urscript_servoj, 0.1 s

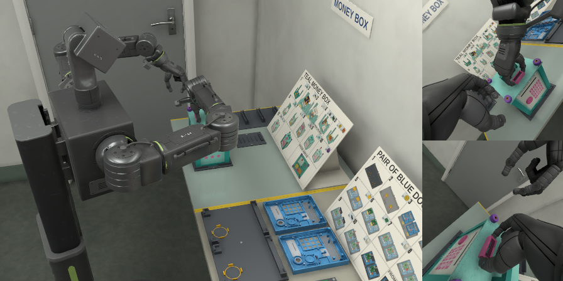R joints 86 -6 -92 78 72 -52 11, 469 230 187, 13 -3 -99, 24 97 0, 24, tips 13 14 104, 13 64 105, 5 38 53, -9 36 47, -18 35 43. L joints 118 92 -109 124 92 -61 5, 432 330 264, 0 -1 -100, -88 48 -1, 30, tips 13 -18 104, 20 -60 105, 5 -60 105, -8 -34 56, -18 -33 50. Torso joints 742. Base. Camera -118 -1086 1092, 36 73 -58, 89 -45 -2
servoj([1.5038, -0.1046, -1.6037, 1.3586, 1.2600, -0.9119, 0.1845]) # right
rq_move(180) # right
set_thumb([0.013, 0.014, 0.104]) # right
set_index([0.013, 0.064, 0.105]) # right
set_middle([0.005, 0.038, 0.053]) # right
set_ring([-0.009, 0.036, 0.047]) # right
set_little([-0.018, 0.035, 0.043]) # right
servoj([2.0606, 1.5985, -1.9031, 2.1635, 1.5981, -1.0577, 0.0827]) # left
rq_move(161) # left
set_thumb([0.013, -0.018, 0.104]) # left
set_index([0.020, -0.060, 0.105]) # left
set_middle([0.005, -0.060, 0.105]) # left
set_ring([-0.008, -0.034, 0.056]) # left
set_little([-0.018, -0.033, 0.050]) # left
set_torso([0.742])
set_base([0.000, 0.000, 0.0000])

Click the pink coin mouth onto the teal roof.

servoj([1.5033, -0.0970, -1.6051, 1.3663, 1.2543, -0.9133, 0.1954]) # right
rq_move(227) # right
set_thumb([0.013, 0.030, 0.102]) # right
set_index([0.015, 0.048, 0.103]) # right
set_ring([-0.009, 0.035, 0.047]) # right
servoj([2.0611, 1.5983, -1.9027, 2.1648, 1.5973, -1.0584, 0.0845]) # left
set_middle([0.005, -0.061, 0.105]) # left
set_ring([-0.008, -0.034, 0.055]) # left
set_base([0.000, 0.000, 0.0001])
